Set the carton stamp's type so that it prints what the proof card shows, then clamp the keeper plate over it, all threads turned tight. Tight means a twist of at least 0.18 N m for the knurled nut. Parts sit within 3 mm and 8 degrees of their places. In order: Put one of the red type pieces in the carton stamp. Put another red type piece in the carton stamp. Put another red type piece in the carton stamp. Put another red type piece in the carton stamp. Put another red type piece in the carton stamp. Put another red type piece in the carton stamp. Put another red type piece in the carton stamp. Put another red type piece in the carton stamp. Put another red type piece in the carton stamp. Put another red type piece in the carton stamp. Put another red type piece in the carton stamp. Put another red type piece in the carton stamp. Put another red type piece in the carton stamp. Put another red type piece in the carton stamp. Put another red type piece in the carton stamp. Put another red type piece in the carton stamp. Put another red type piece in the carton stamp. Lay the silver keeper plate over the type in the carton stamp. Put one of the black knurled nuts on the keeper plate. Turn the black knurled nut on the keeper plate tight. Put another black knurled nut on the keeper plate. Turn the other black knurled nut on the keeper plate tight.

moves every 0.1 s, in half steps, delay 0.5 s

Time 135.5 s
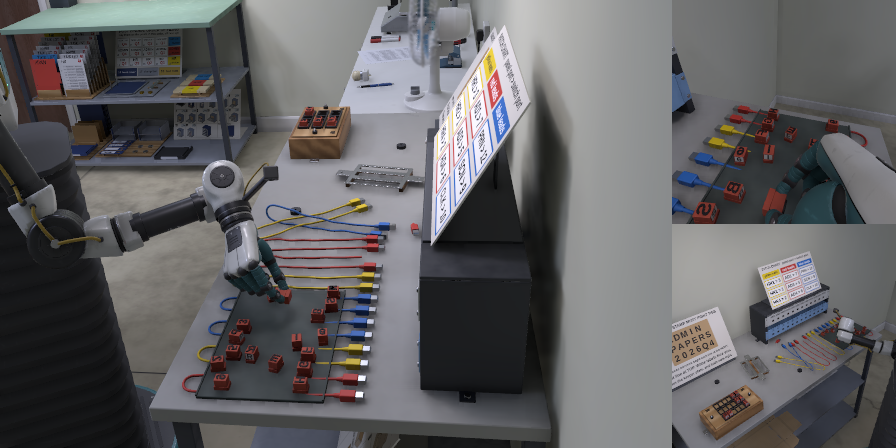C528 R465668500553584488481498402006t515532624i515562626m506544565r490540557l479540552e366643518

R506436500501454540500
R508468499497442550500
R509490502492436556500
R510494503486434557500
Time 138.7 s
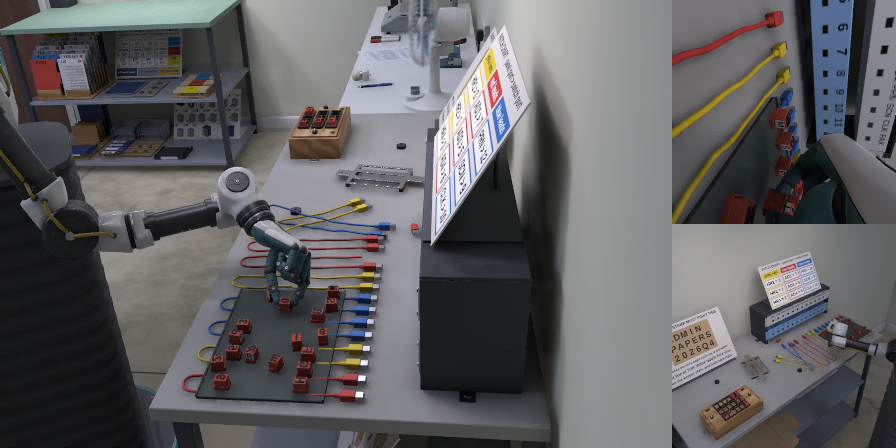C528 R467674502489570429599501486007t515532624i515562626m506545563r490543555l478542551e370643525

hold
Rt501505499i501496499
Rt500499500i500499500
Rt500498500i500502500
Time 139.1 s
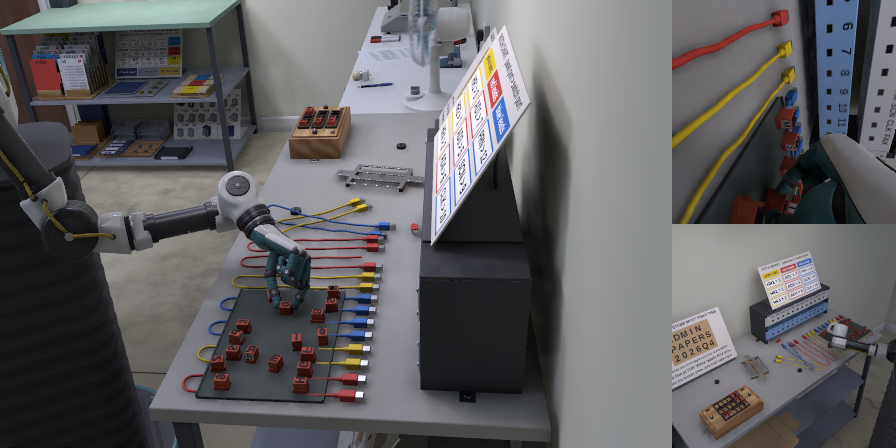C528 R466675502489570429599500486007t515532624i515562626m506545563r490543555l478542551e370643525

Rt500496500i500504500
Rt500494500i500508500m500500502r500499502l500499501
Ri500506500m500501504r500496504l501498505
Rt500497500m500499504r500499505l500499503
Rm500500506r500499503l501499505
R499492502i500499500r500501504l501499504
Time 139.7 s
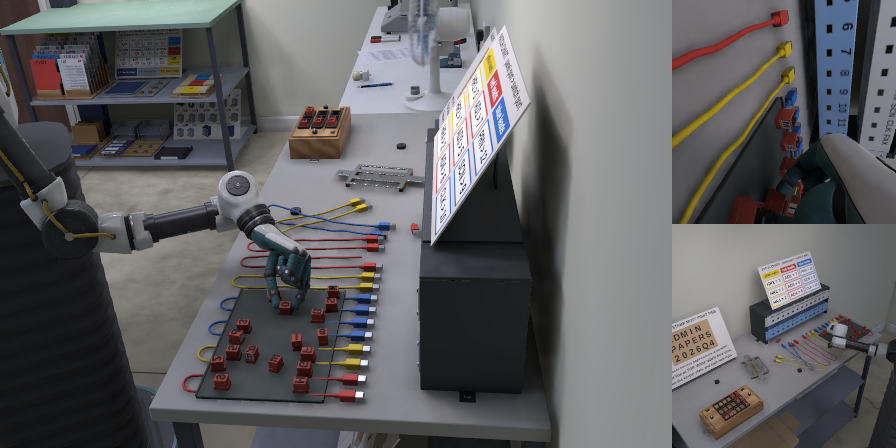C528 R467675502489570429599500486010t515529625i515564626m506545563r490543555l478542551e370643525

R499482502r500500504
R499468502m500500502l500499502
R497458500501500498500r500500502
R497456500510500498500m500500502r500500502l500500501
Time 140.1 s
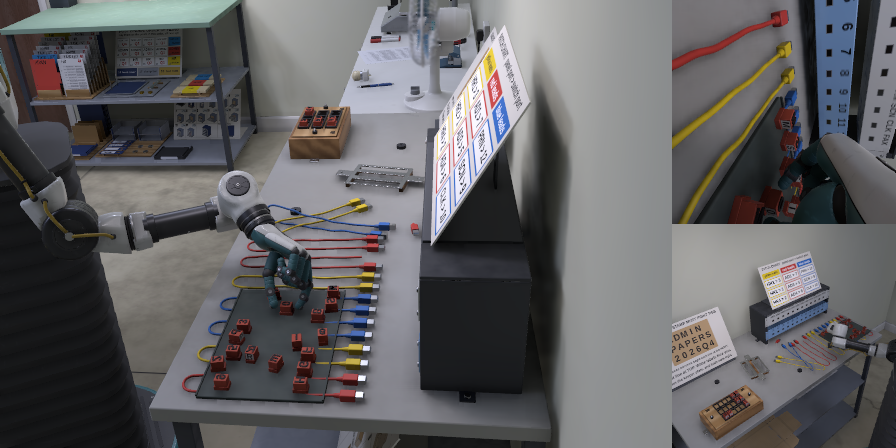C528 R467675502489570429599500486018t515524625i515570626m506544568r490541560l478540555e370643525

R497462497522500495500
R497466495534500494500m500499501r500499501
R497466495541500495500m500499501
R498466496546500495500
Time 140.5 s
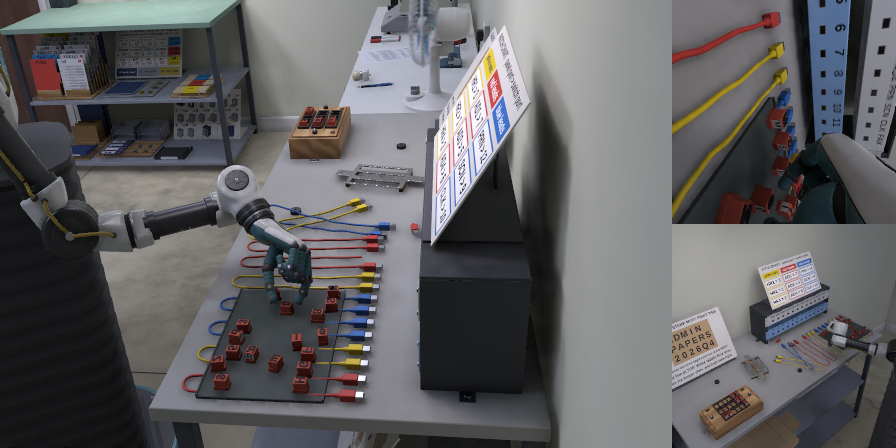C528 R467670502490570429599500486018t515524625i516569626m507545572r490541564l478539559e370643524

R498466496546500495500m500500501
R497470495541500495500
R497476497532500496500
R497484500523500498500
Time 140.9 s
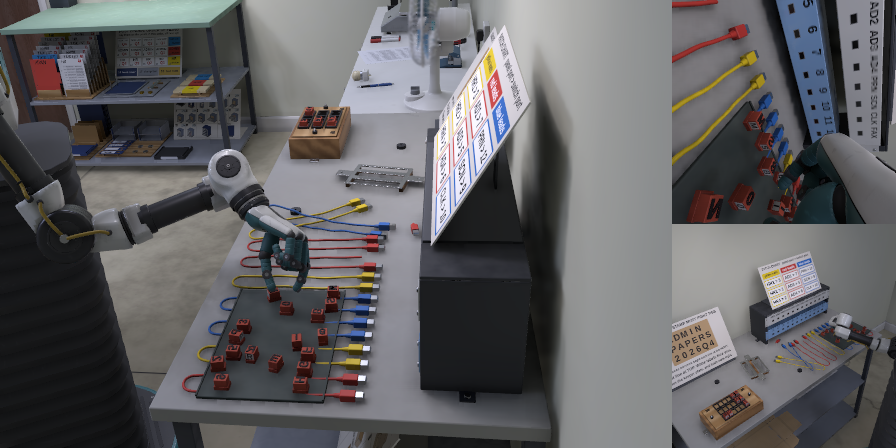C528 R467664502492581442599499486017t515524625i516569626m507544573r490540566l478539559e370642519

hold
hold
hold
hold
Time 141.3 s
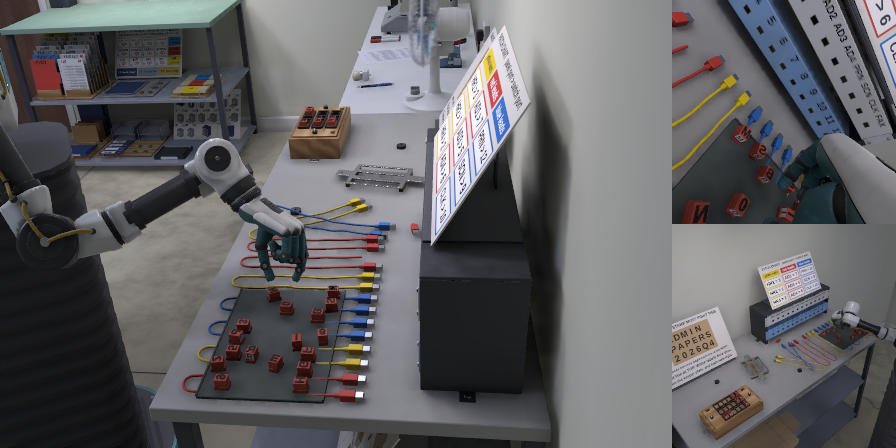C528 R466659501496595469599500486017t515524625i516569626m507544574r490540566l478539559e370637503

hold
hold
hold
R498496499
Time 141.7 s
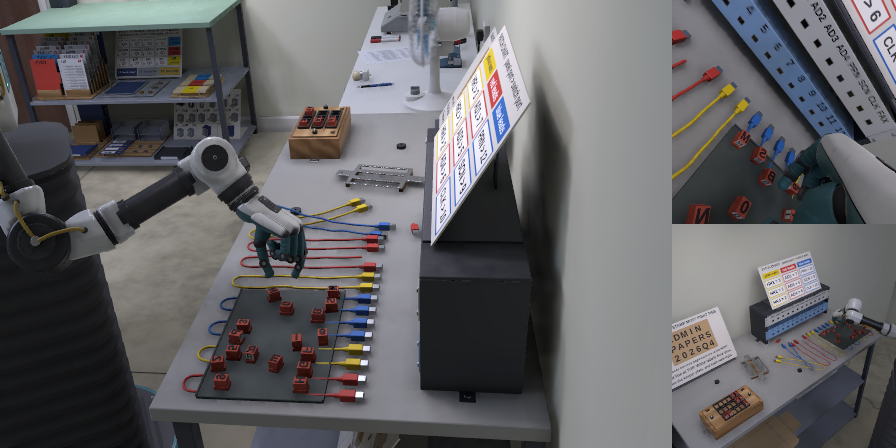C528 R466658502496597476599500486017t515524625i516569626m507544574r490540566l478539559e370634496

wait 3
R498524499517504496500
R497550495534508494500
R495566491536508494500
R496562492531506495500
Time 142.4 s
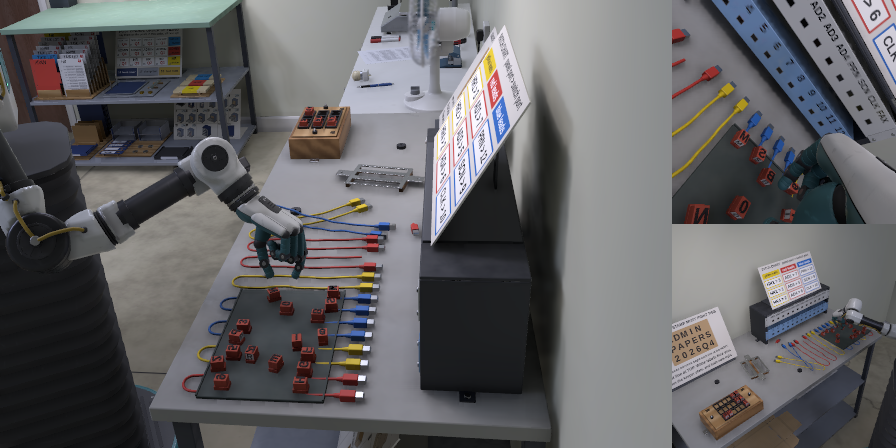C528 R466658501496597476599500486017t515524625i516569626m507544574r490540566l478539559e370634496

R497548497
R499528502507502498500
R499514504
hold
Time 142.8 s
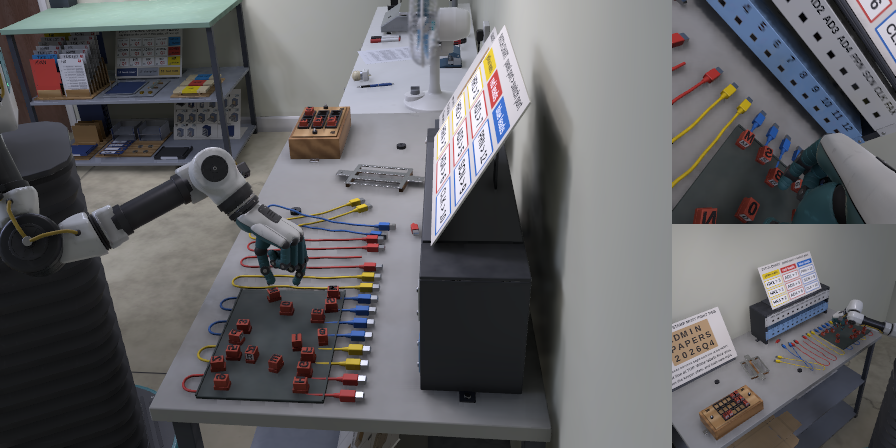C528 R466663501498599486599500484017t515524625i516569626m507544574r490540566l478539559e367632491

hold
hold
Rt500506500i500494500
hold
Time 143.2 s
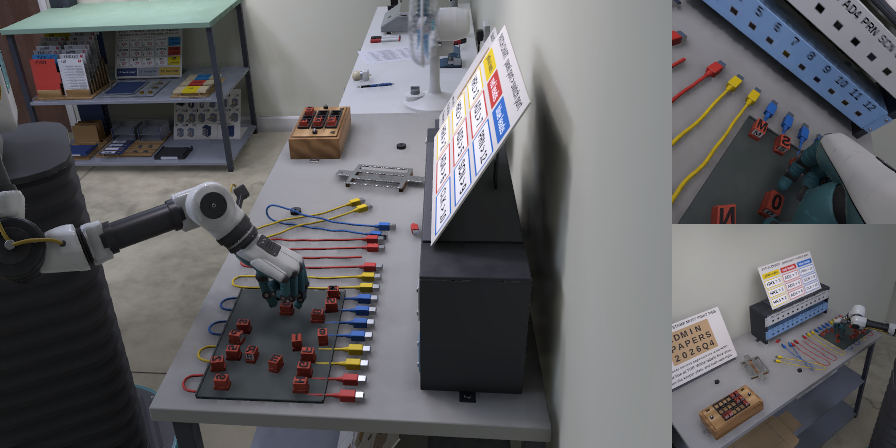C528 R466674501500600500598500481017t515524625i516569626m507544574r490540566l478539559e363632488

R499496502t500506500i500493500
Rt500505500i500493500
Rt500505500
Rt500504499i501495498
Rt501508497i502491496m500500497r500500497l501500498
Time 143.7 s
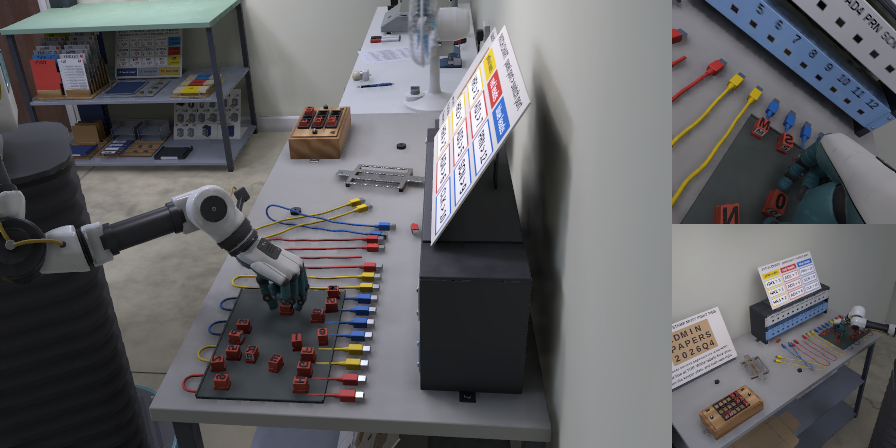C528 R466675501500600500598500481015t515525625i516568626m507544574r490540566l478539559e363632488

Rt501509497i502490496
R499482502t501511497i501490497m500500497r500500497l501500497
R499454502m500500497r500500497
R504418508500504500500m500500497r500500497l501500498
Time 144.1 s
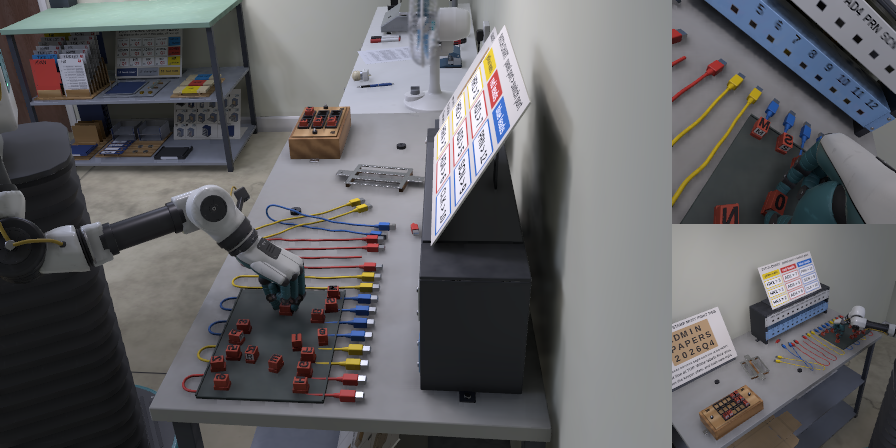C528 R466675501500600500598500481008t515530625i515562627m507544574r490540566l478539559e363632488

R510388522500514500500t501510497m500500497r500500497l500500498
R522394542500528500500
R531430563499540502500m500500497r500501497l500500498
R538466579499550502500
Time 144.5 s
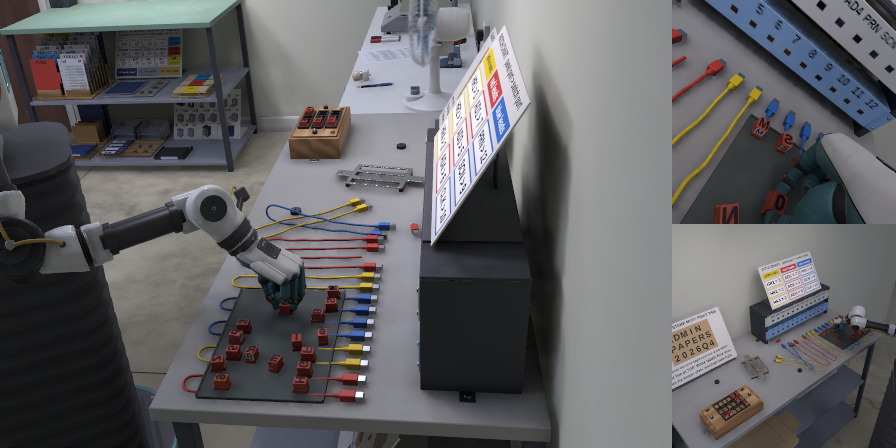C528 R466674501500600500598500481007t515531624i516560625m507544571r490540563l479539557e363632488

R545484593499560502500m500500497r500501498l500501498
R552492606499570502500
R547496602499564502500m500501497r499501499
R534496578497548500500
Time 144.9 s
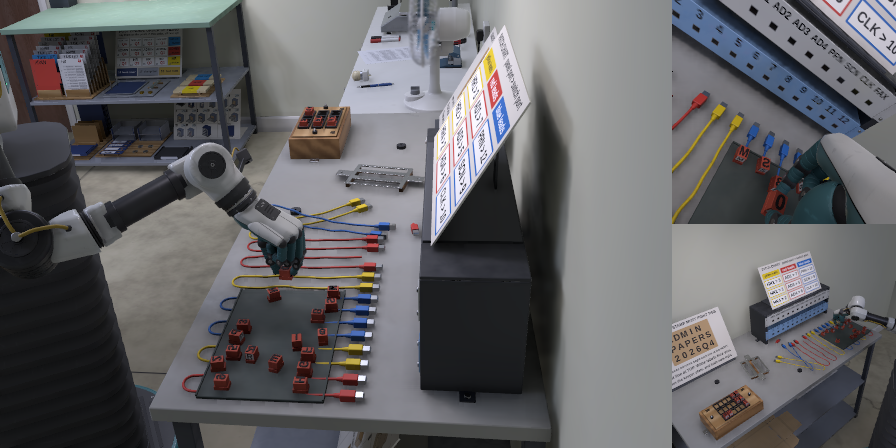C528 R469654506501600501595500468006t515531624i515561626m507544568r490540560l479539554e374632496

R518496544498528499500r500501499l500501499
hold
hold
R496496502r499501499l500501499
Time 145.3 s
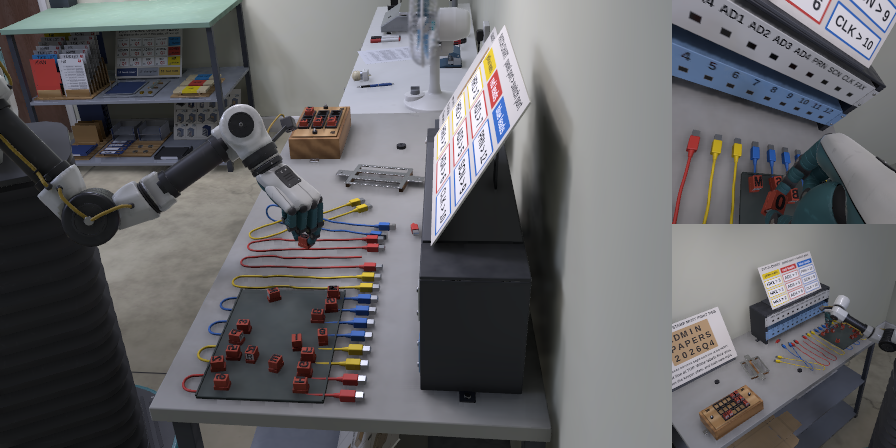C528 R479651524500600501572501431006t515531624i515561626m507545564r490541557l479540552e389632534

hold
B500500501
B502501506
B505504517
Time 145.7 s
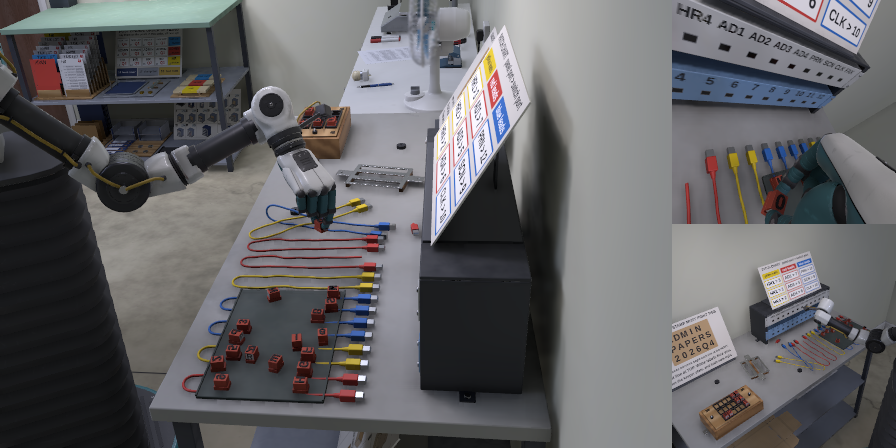C528 R483651532500600500559500420007t515531624i515561626m507545562r490542556l478541551e392628541

B508506529
B510508539
B513511548
B515513557
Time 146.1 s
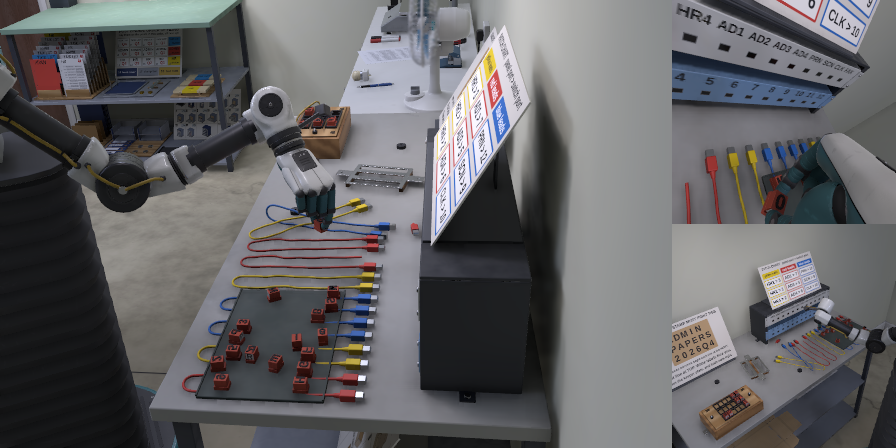C528 R483651532500600500560500420007t515531624i515561626m507545562r490543556l478542551e392629541

B517514565
B518516571
B519517574
B520517576
